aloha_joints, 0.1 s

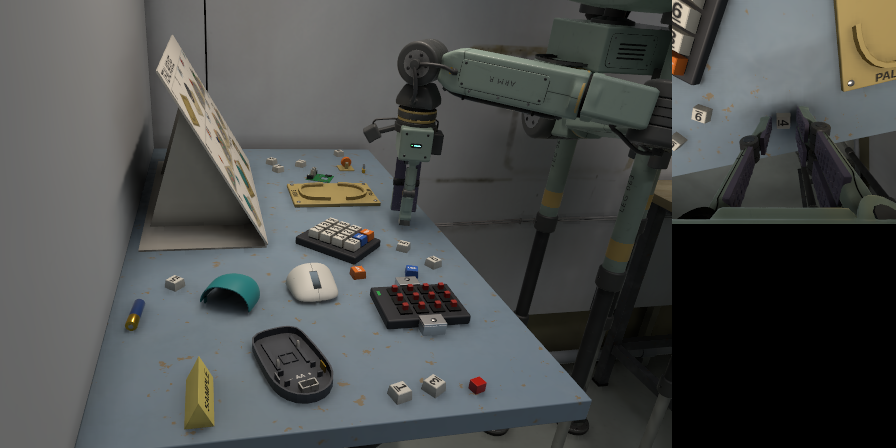R joints -90 101 78 123 75 94 -25, 575 178 35, 0 0 -100, -17 -99 0, 30. Torso joints 574. Base. Camera 843 1054 396, -15 -90 -41, -99 13 7
[-1.571, 1.757, 1.364, 2.143, 1.302, 1.640, -0.429, 0.25, 0.574, 0.000, 0.000, 0.000]

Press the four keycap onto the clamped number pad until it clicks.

[-1.575, 1.752, 1.373, 2.149, 1.312, 1.634, -0.429, 0.25, 0.574, 0.000, 0.000, 0.000]
